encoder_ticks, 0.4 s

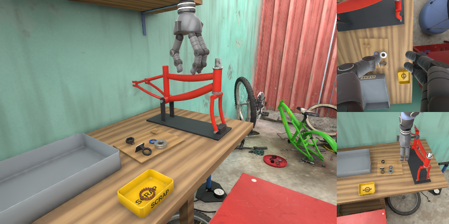R joints 123 15 -125 99 -61 27 19, 775 -20 1101, -1 -1 -100, -88 47 0, 58, tips 0 -41 177, 15 39 178, -15 40 178. Torso joints 741. Base. Camera 586 673 1169, 35 -88 -32, -93 -35 -4
3444,2220,624,3177,1359,2356,2264,58,0,-41,177,15,39,178,-15,40,178,741,0,0,2048

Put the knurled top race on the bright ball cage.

3402,2151,541,3107,1458,2346,1844,58,0,-41,177,15,40,178,-15,40,178,741,0,0,2048
